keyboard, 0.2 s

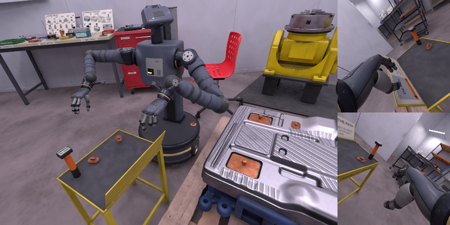R -557 519 891, -8 91 -40, -24 -41 -88, 78, tips 15 0 124, 23 93 126, 6 93 125, -10 40 66, -22 39 60. L -125 476 632, -19 96 -22, 64 29 71, 37, tips 15 -21 124, 24 -73 126, 6 -73 125, -10 -41 66, -22 -39 59. Base. Camera 1174, -4 54 84, 100 8 0

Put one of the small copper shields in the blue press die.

L> a42 f9 w24 i1 e4 l1
